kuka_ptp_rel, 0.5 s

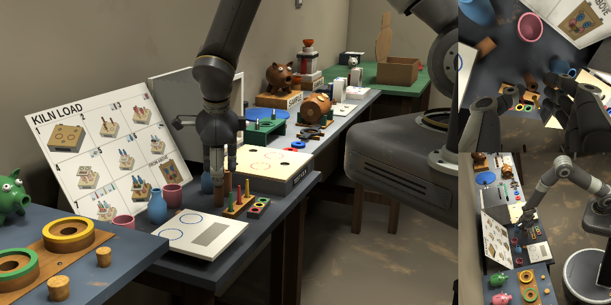R joints -30 40 -7 112 -32 24 74, 578 165 94, 23 -14 -96, 82 -50 27, 36, tips 0 -31 176, 30 29 178, 0 29 178, -30 29 178. Torso joints 833. Base. Camera -431 701 534, 83 -46 -32, -49 -87 0

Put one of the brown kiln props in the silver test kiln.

PTP_REL {A1 -0.01, A2 2.87, A3 0.00, A4 -0.68, A5 -1.54, A6 -2.30, A7 3.20}
GRIP(27.3)
SET_thumb({thumb_x 0.0, thumb_y 4.9, thumb_z -0.1})
SET_index({index_x 0.0, index_y -4.1, index_z 0.1})
SET_middle({middle_x 0.0, middle_y -4.1, middle_z 0.1})
SET_ring({ring_x 0.0, ring_y -4.1, ring_z 0.1})
